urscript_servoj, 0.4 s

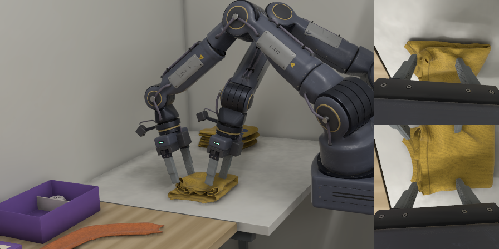R joints -27 68 31 90 -73 52 98, 413 175 833, 26 10 -96, 1 -99 -10, 74. L joints -26 62 -41 77 17 66 -8, 515 178 830, -26 0 -97, 1 -100 -1, 75. Torso joints 500. Base. Camera -308 1589 1362, 48 -85 -23, -87 -48 -5
servoj([-0.4719, 1.1952, 0.5461, 1.5732, -1.2793, 0.9101, 1.7160]) # right
rq_move(83) # right
servoj([-0.4451, 1.0904, -0.7201, 1.3354, 0.3019, 1.1506, -0.1422]) # left
rq_move(81) # left
set_torso([0.500])
set_base([0.000, 0.000, 0.0000])

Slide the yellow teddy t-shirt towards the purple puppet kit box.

servoj([-0.4843, 1.2064, 0.5455, 1.5547, -1.2732, 0.9215, 1.7117]) # right
rq_move(97) # right
servoj([-0.4290, 1.0784, -0.7136, 1.3426, 0.3074, 1.1447, -0.1602]) # left
rq_move(97) # left
